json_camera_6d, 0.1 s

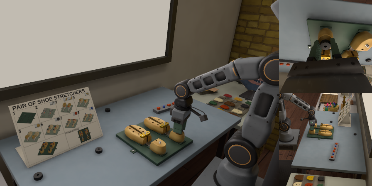R 177 156 979, -6 92 39, -52 31 -80, 29. Base. Camera 600, 5 -92 -40
{"arm": {"position": [0.177, 0.156, 0.979], "rotation": [0.855, 0.247, -0.455, -0.515, 0.311, -0.799], "gripper": 0.029}, "base": [0.000, 0.000, 0.000]}

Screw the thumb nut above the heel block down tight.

{"arm": {"position": [0.177, 0.156, 0.978], "rotation": [0.856, 0.247, -0.455, -0.514, 0.312, -0.799], "gripper": 0.038}, "base": [0.000, 0.000, 0.000]}
